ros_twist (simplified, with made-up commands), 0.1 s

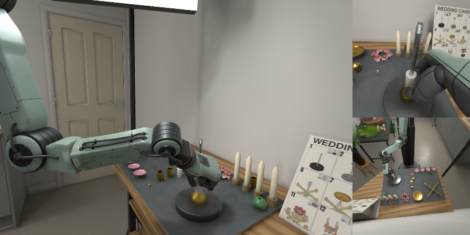R 599 -213 952, 21 42 -88, 90 -44 0, 9, tips 20 37 148, 21 75 150, 8 54 76, -13 52 68. Base. Camera 211 -643 1277, 55 82 -18, 83 -55 3

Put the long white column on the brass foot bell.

twist: {linear: {x: 0.000, y: 0.000, z: 0.000}, angular: {x: 0.00, y: 0.00, z: 0.00}}
gripper: {position: 0.012}
thumb: {thumb_x: -0.001, thumb_y: -0.019, thumb_z: 0.001}
index: {index_x: -0.006, index_y: 0.015, index_z: 0.000}
middle: {middle_x: 0.000, middle_y: 0.000, middle_z: 0.000}
ring: {ring_x: 0.000, ring_y: 0.000, ring_z: 0.000}
cmd_vel: {linear: {x: 0.000, y: 0.000}, angular: {z: 0.00}}
